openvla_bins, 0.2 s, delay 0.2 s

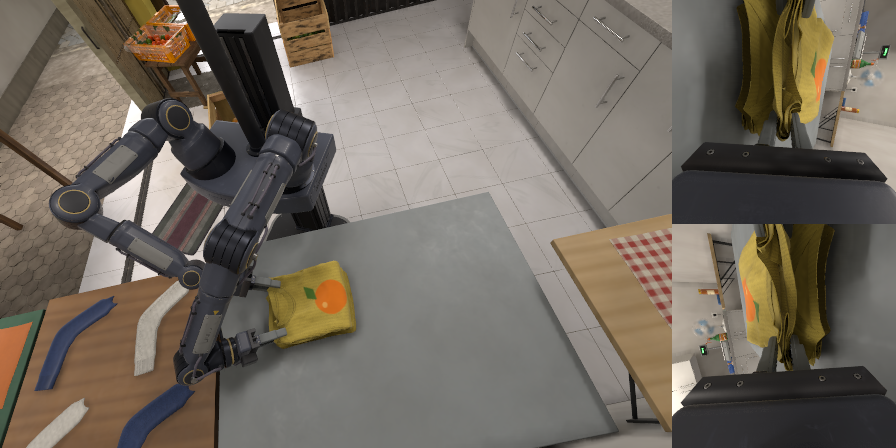R -177 182 925, 94 20 28, -35 57 74, 18. L -148 296 851, 85 -14 51, 35 -57 -74, 18. Base. Camera 911, -14 -51 -85

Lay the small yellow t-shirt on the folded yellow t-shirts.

119 130 128 128 128 128 44 120 130 128 128 128 128 45 128 128 128
